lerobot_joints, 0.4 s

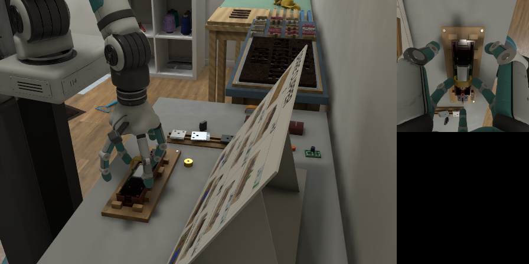R joints 26 17 133 -1 30 -160, 399 -169 882, 0 0 -100, -69 72 0, 124, tips 0 -79 147, 72 -23 147, 16 22 147, -61 84 139, -26 -8 147. Torso joints 670. Base. Camera 770 -790 1364, -30 81 -50, 94 34 0
{"j1.pos": 26.3, "j2.pos": 17.0, "j3.pos": 132.6, "j4.pos": -0.5, "j5.pos": 30.3, "j6.pos": -159.6, "grip.pos": 79, "thumb_x.pos": 0.0, "thumb_y.pos": -78.9, "thumb_z.pos": 146.6, "index_x.pos": 72.1, "index_y.pos": -23.1, "index_z.pos": 146.8, "middle_x.pos": 16.0, "middle_y.pos": 22.3, "middle_z.pos": 147.4, "ring_x.pos": -61.2, "ring_y.pos": 84.3, "ring_z.pos": 138.8, "little_x.pos": -25.5, "little_y.pos": -7.7, "little_z.pos": 147.0, "t1.pos": 670.5, "forward.pos": 0.0, "left.pos": 0.0, "turn_left.pos": 0.0}

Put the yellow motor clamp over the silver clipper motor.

{"j1.pos": 26.3, "j2.pos": 18.0, "j3.pos": 132.6, "j4.pos": -0.6, "j5.pos": 29.4, "j6.pos": -159.0, "grip.pos": 77, "thumb_x.pos": 0.0, "thumb_y.pos": -78.2, "thumb_z.pos": 146.5, "index_x.pos": 72.4, "index_y.pos": -23.2, "index_z.pos": 146.8, "middle_x.pos": 11.7, "middle_y.pos": 18.9, "middle_z.pos": 145.5, "ring_x.pos": -60.8, "ring_y.pos": 83.9, "ring_z.pos": 139.1, "little_x.pos": -21.5, "little_y.pos": -5.4, "little_z.pos": 145.4, "t1.pos": 670.5, "forward.pos": 0.1, "left.pos": -0.1, "turn_left.pos": 0.0}
